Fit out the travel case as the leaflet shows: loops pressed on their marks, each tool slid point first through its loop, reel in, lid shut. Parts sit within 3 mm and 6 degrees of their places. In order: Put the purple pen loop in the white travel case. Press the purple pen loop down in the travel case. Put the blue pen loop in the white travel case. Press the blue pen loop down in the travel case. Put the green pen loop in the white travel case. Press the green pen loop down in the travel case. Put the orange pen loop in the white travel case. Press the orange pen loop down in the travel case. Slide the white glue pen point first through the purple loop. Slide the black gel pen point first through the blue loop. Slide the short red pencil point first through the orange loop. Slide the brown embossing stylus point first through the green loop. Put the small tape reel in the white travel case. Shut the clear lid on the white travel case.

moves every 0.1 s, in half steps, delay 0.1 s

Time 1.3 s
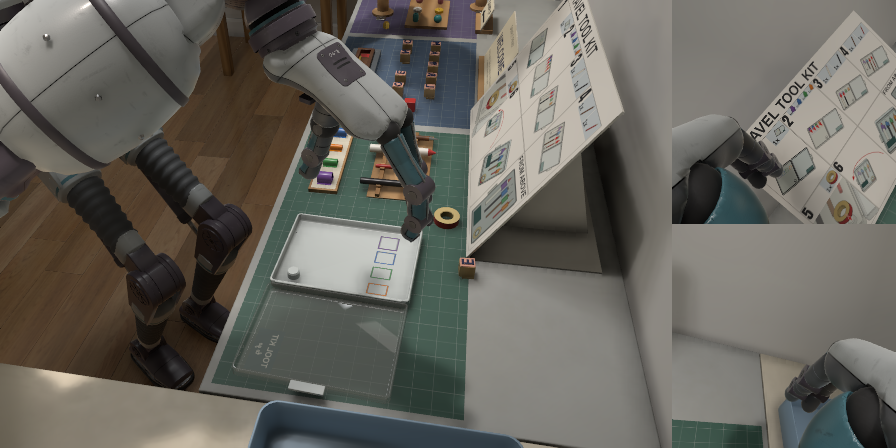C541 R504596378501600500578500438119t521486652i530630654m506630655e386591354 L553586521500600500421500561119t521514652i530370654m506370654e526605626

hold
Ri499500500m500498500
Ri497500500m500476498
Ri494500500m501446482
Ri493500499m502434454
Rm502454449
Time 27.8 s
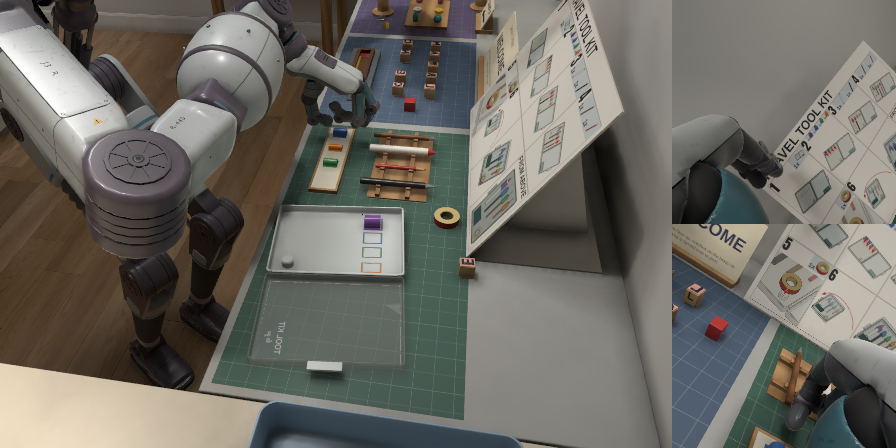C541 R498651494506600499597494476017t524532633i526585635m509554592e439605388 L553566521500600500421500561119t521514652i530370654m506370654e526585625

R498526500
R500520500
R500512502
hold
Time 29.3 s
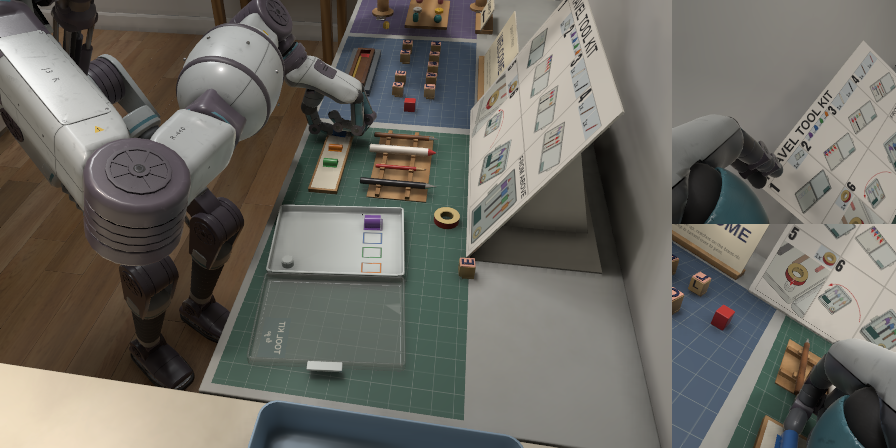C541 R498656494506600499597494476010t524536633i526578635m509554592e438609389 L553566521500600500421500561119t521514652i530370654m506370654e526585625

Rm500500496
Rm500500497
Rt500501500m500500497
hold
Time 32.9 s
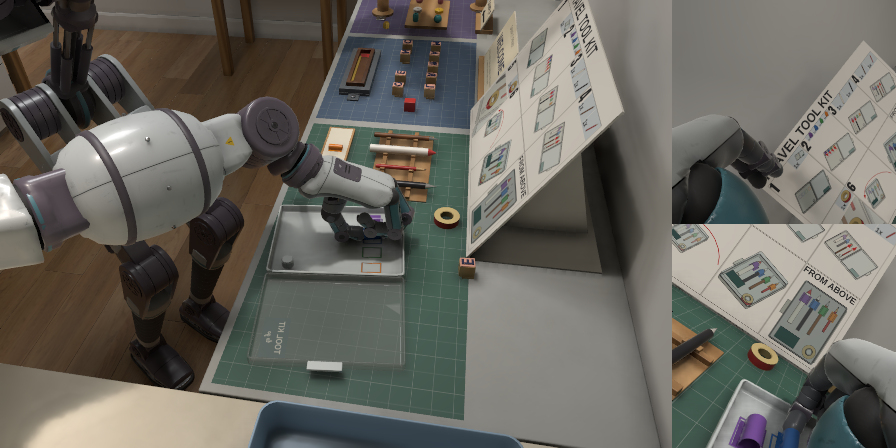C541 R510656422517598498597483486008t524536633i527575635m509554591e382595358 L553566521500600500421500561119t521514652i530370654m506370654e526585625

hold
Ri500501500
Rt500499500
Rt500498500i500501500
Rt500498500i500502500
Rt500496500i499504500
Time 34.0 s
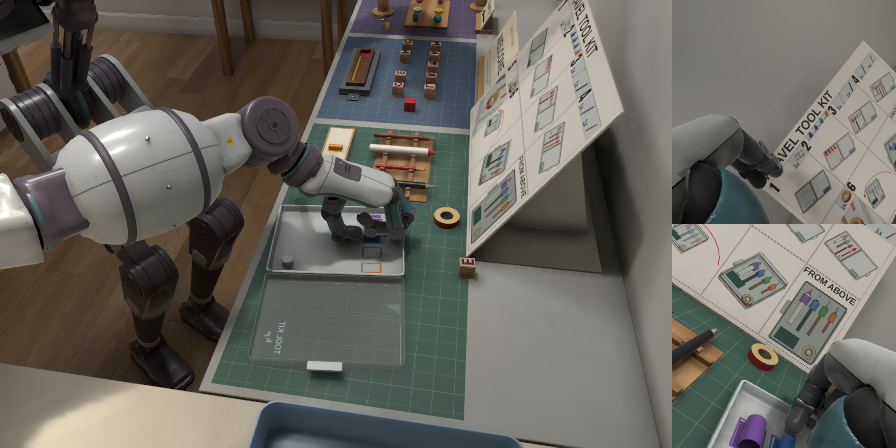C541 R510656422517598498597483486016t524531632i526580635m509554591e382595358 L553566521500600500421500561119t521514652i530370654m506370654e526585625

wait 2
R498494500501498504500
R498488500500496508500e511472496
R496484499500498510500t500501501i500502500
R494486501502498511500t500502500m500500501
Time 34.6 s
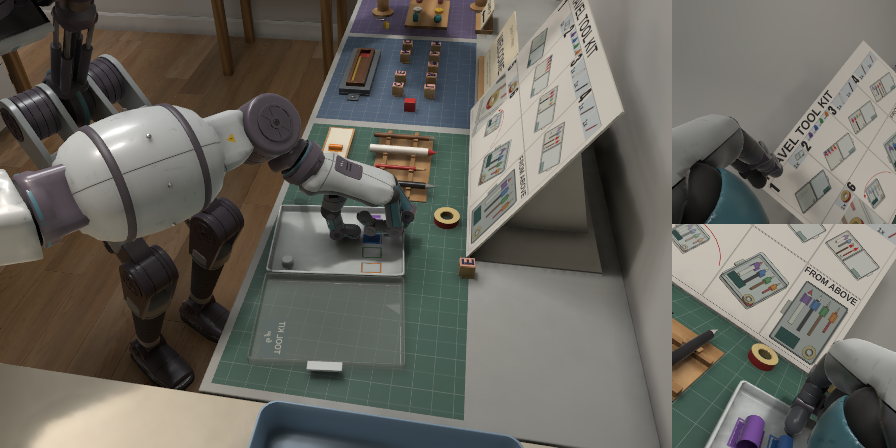C541 R510655422515599499598485487017t524530633i526580635m509554591e383593358 L553566521500600500421500561119t521514652i530370654m506370654e526585625

R489492502502498511500t500503500
R485496501502500511500
R482500500502500511500
R482502500500500510500
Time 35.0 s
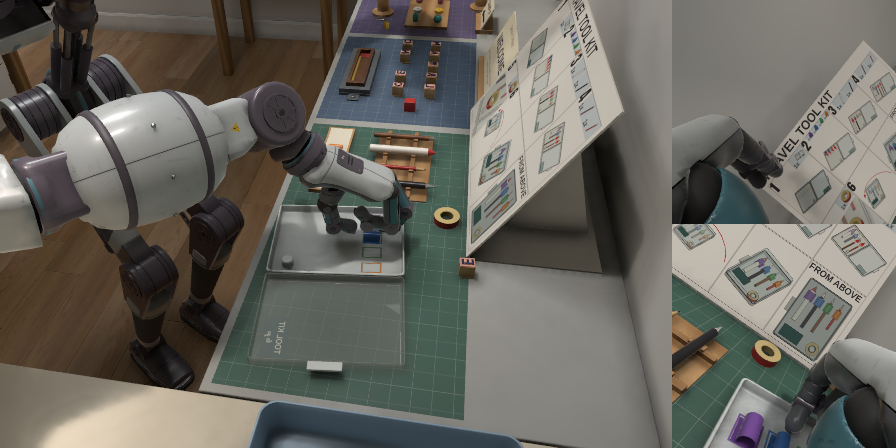C541 R507653423507600500599493488015t524533633i526582635m509554592e384589357 L553566521500600500421500561119t521514652i530370654m506370654e526585625

R489506502m500500501
R498510501499500504500
R500514500i499501500
R500516500
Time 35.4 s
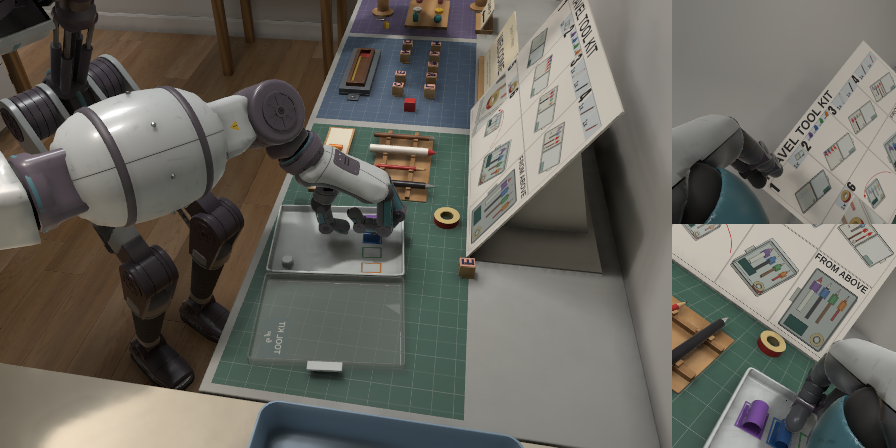C541 R505654423502600500599498488014t524533633i526582634m509554593e384588357 L553566521500600500421500561119t521514652i530370654m506370654e526585625

Ri499502502
R498514500
Ri499503503
Ri499503504
R498514500501500502500
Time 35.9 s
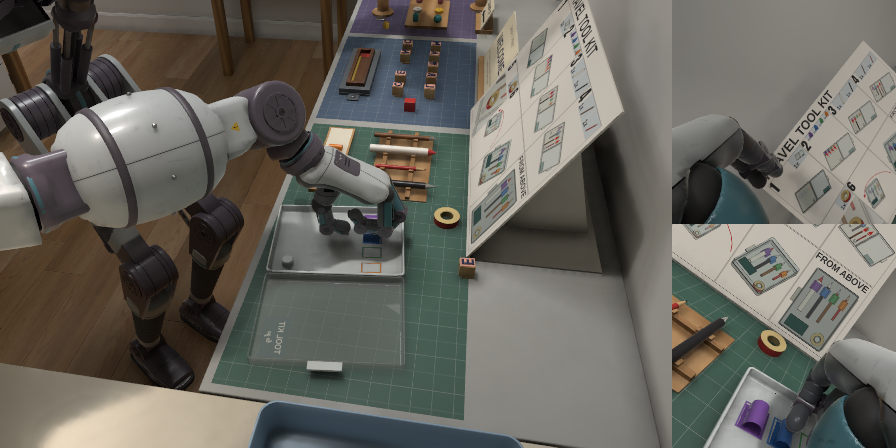C541 R505654423503600500599497488014t524533633i526582633m509554593e384588357 L553566522500600500421500561119t521514652i530370654m506370654e526585625

Ri499504504
Ri499504504
R498510500t500498500i498507504
R498490501i498507505
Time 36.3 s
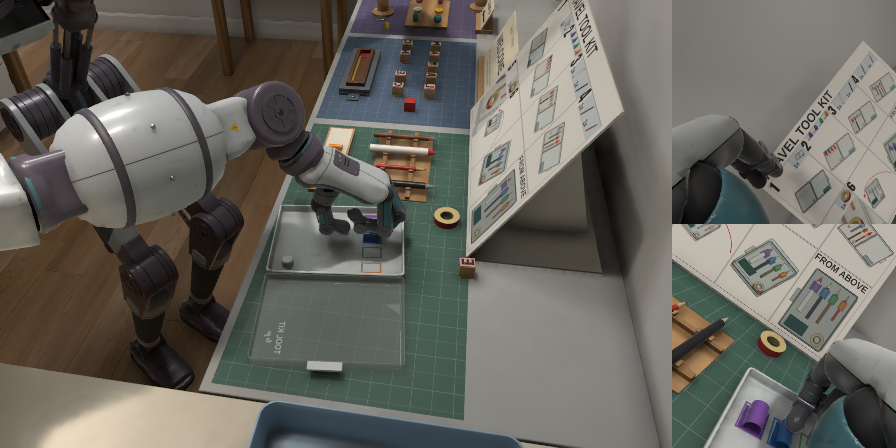C541 R505654423503600500599497488014t524533633i526582634m509554593e384588357 L553566522500600500421500561119t521514652i530370654m506370654e526585625

R498468508i498507504e507474497
R491460539500504500500e524478503
R483466574498506500500i500498498e539494507
R475486597498506500500i501496497e554514515
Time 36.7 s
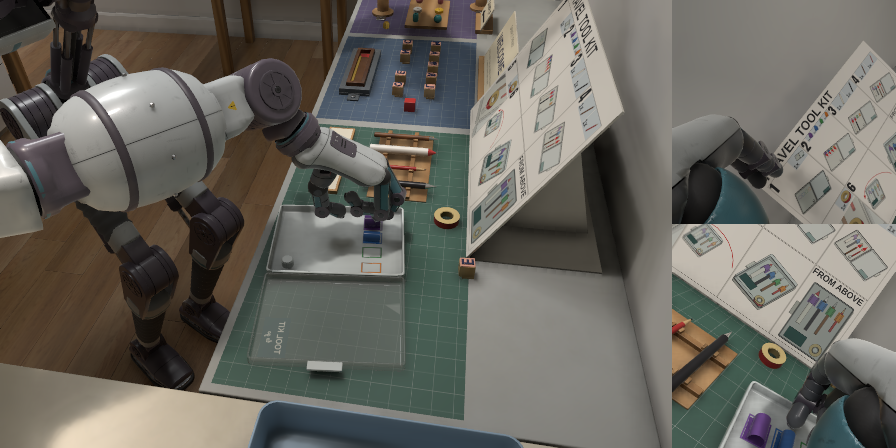C541 R503648428503600500599497486019t524532633i524589638m509554593e385585357 L553566521500600500421500561119t521514652i530370654m506370654e526585625

R476496605499508498500e565518519
R475502607500508498500e576522526
R475502607500508498500e583526532
R474502605499508498500e588528539
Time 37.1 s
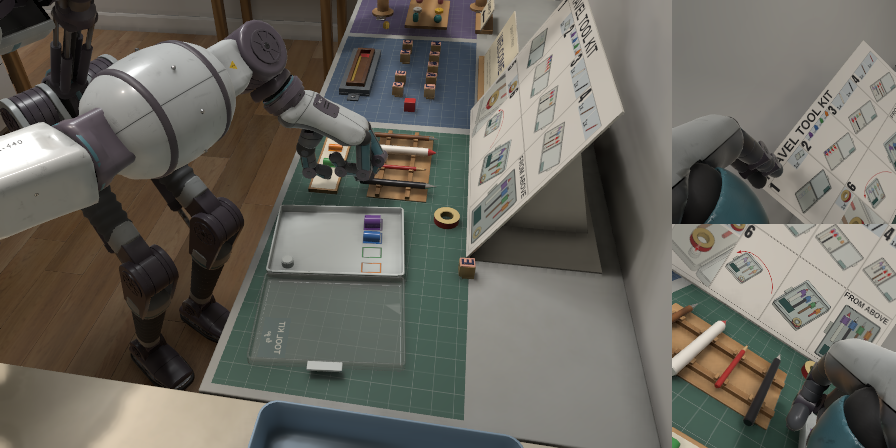C541 R498647451504600500598496480018t524531633i525585635m509554593e399589361 L553566521500600500421500561119t521514652i530370654m506370654e526585625

R475502597498506500500e587526543
R481516572500504500500e562530535
R490528543500504500500e537530525
R495522519
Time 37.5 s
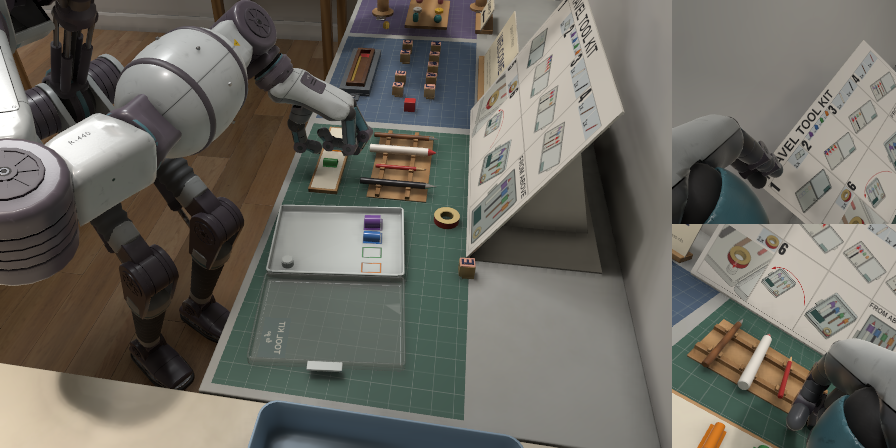C541 R493649469506600499597494476018t524531633i525585635m509554593e415595369 L553566522500600500421500561119t521514652i530370654m506370654e526585625

hold
hold
hold
R500512498
R500522498
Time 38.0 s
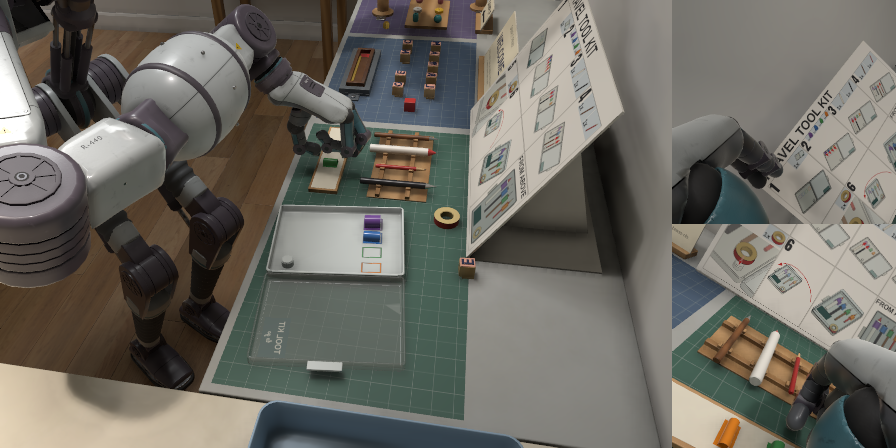C541 R493651470506600499597494475018t524531633i525585635m509554593e417598371 L553566521500600500421500562119t521514652i530370654m506370654e526585625

R500526498
R500522500
R502512500
hold
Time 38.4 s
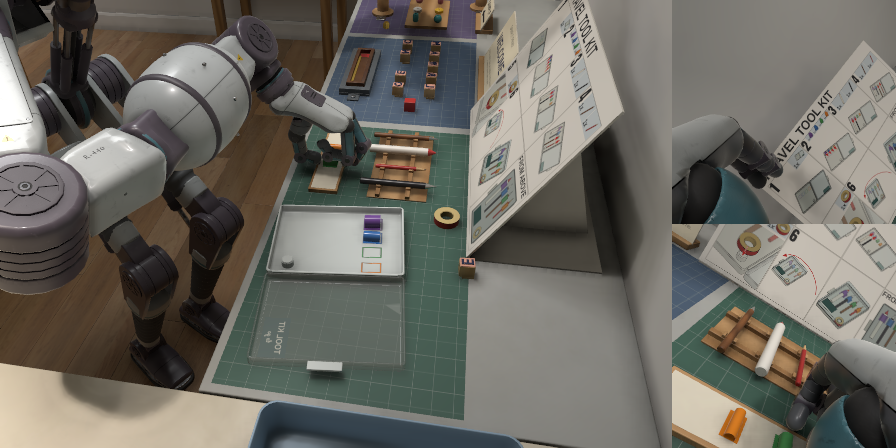C541 R493656470506600499597494475018t524531633i525585635m509554593e416601371 L553566521500600500421500561119t521514652i530370654m506370654e526585625

hold
Rt501500501
Ri500498500
Rt501504501i501495500
hold
Rt501504500i501495500
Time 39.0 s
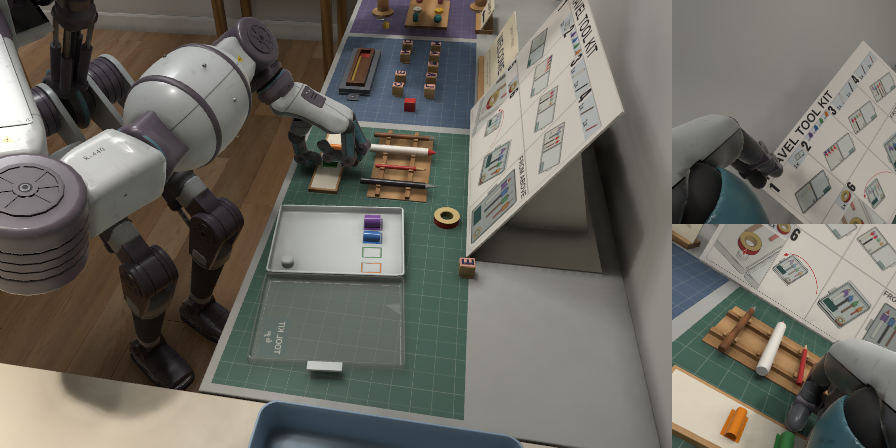C541 R493656470506600499597494476016t524531633i526583635m509554593e416601371 L553566521500600500421500562119t521514652i530370654m506370654e526585625

Rt500503500
hold
Rt500498500
Rt500499500i500498499m500500498
Rm500500496
Rt500501500
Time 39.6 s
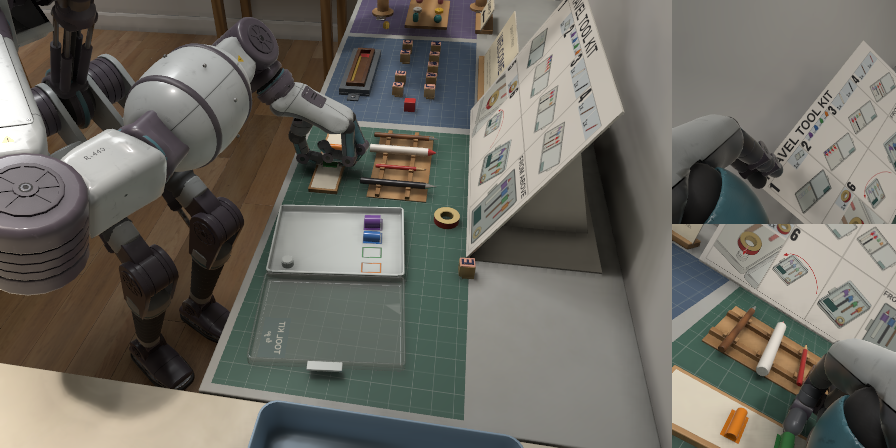C541 R493656470506600499597494475011t524534632i527578635m509554593e416601371 L553566521500600500421500561119t521514652i530370654m506370654e526585625

Rm500500496
Rm500500497
R500502500i500498500m500501497
R500498500
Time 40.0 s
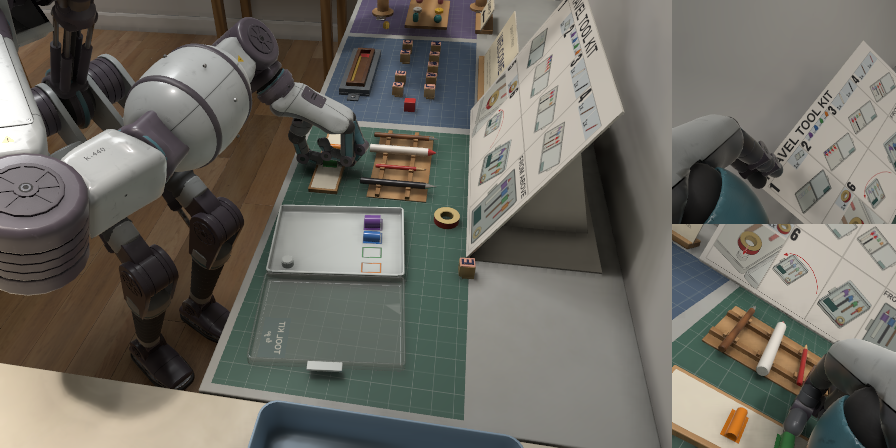C541 R493656470506600499597494475010t524535632i526578635m509554587e416601371 L553566521500600500421500561119t521514652i530370654m506370654e526585625

R500478498m500500499e505480497
R502456492t500501500e504466493
R510450467499498498500i500498499e478460479
R519462437499496496500t500502500e447462465
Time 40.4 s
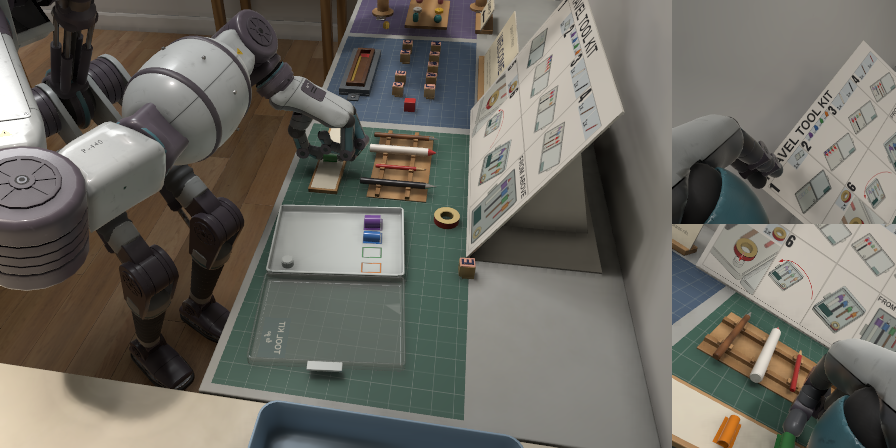C541 R494652470506600499597494475010t524535633i526577635m509554586e417597370 L553566521500600500421500561119t521514652i530370654m506370654e526585625

R524480413501496494500i500498500e421470459
R527494400499494494500e409476458
R531500394499494494500e408482464
R531502394499494494500e414486472
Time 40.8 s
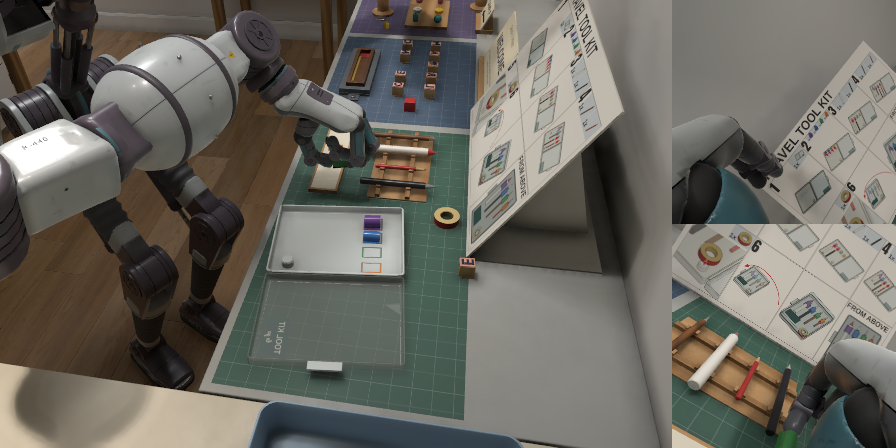C541 R499646453510600498597490479009t524536633i526577636m509554586e402590362 L553566521500600500421500562119t521514652i530370654m506370654e526585625

R530502396499494494500e420486475
R528500396500494492500e426486481
R528500398500496492500e436488485
R526504405501496494500e447492490
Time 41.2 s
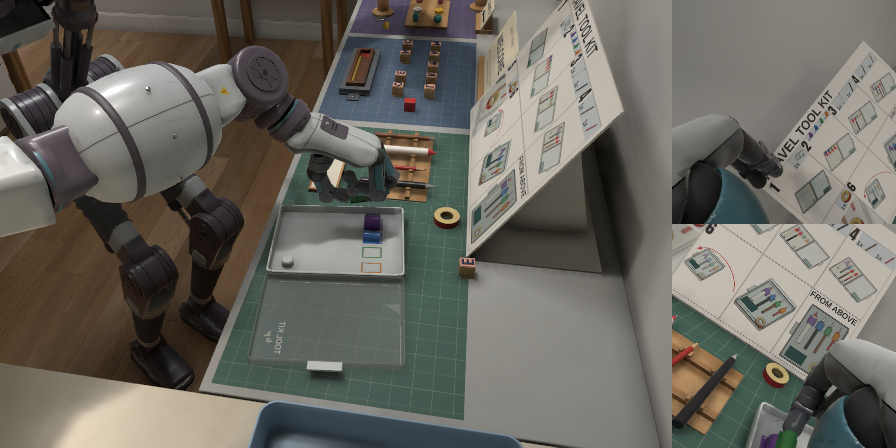C541 R505646430514599498598486484009t524536633i526577636m509554586e386587357 L553566521500600500421500561119t521514652i530370654m506370654e526585625

R520520433501496496500e468502497
R511534463499498496500e482514500
R504528484
hold
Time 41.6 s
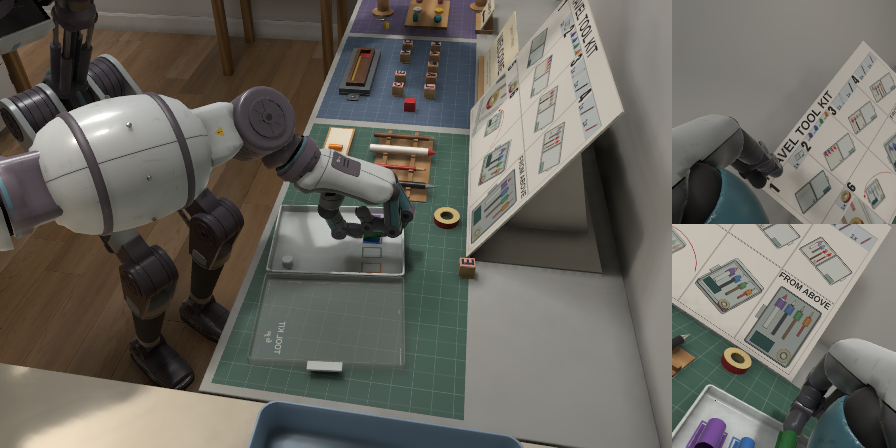C541 R510650415517599499598483486009t524536633i526577636m509554586e378587356 L553566521500600500421500561119t521514652i530370654m506370654e526585625

hold
hold
R500508500500496500500
R500518498500492500500
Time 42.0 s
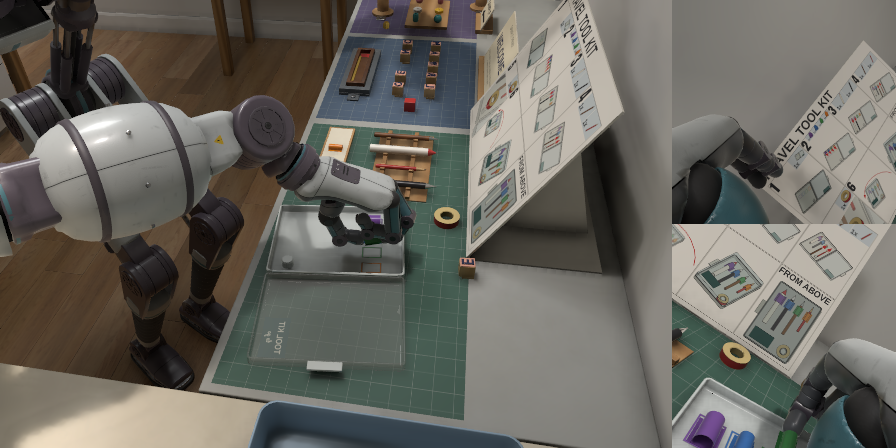C541 R510651414518598498597482486009t524536633i526577636m509554586e377588356 L553566521500600500421500561119t521514652i530370654m506370654e526585625

R500522498500492500500
R500520500500494500500
R500512500
R500504500
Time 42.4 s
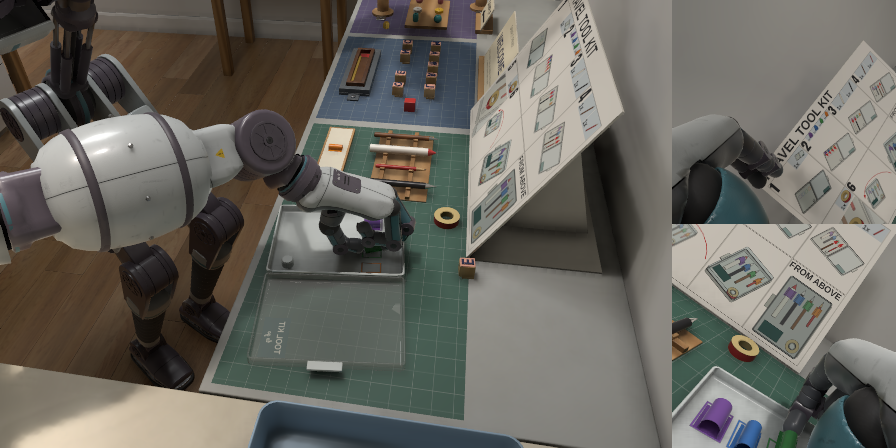C541 R510655414517598499598482491009t524536633i526577636m509554586e377589356 L553566521500600500421500561119t521514652i530370654m506370654e526585625

hold
hold
Rt500501500
Rt499500500i500499500
Rt500499500i500501500
